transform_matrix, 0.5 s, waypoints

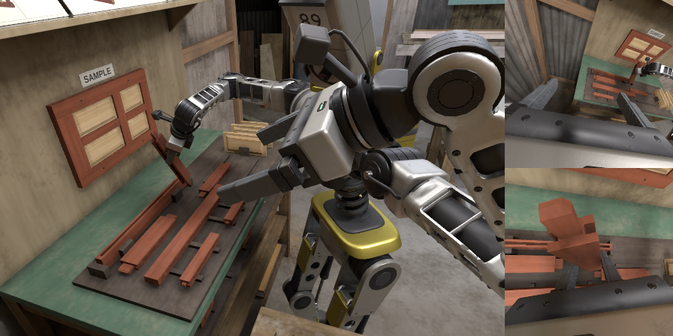R 452 -338 1050, 34 -44 -83, -39 -87 30, 40. L 345 328 1363, 65 -55 -52, -59 -80 10, 110. Base. Camera 423 644 1548, -21 -83 -51, -96 27 -5
right matrix: 0.856 -0.386 0.343 0.452 -0.216 -0.871 -0.441 -0.338 0.469 0.303 -0.829 1.050; gripper: 0.040
left matrix: 0.469 -0.594 0.653 0.345 -0.245 -0.798 -0.550 0.328 0.848 0.098 -0.521 1.363; gripper: 0.110
base: 0.000 0.000 0.000

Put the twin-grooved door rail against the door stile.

right matrix: 0.606 -0.574 0.550 0.531 -0.414 -0.818 -0.399 -0.316 0.680 0.014 -0.733 1.061; gripper: 0.030
left matrix: 0.469 -0.595 0.653 0.344 -0.245 -0.798 -0.551 0.328 0.848 0.098 -0.520 1.363
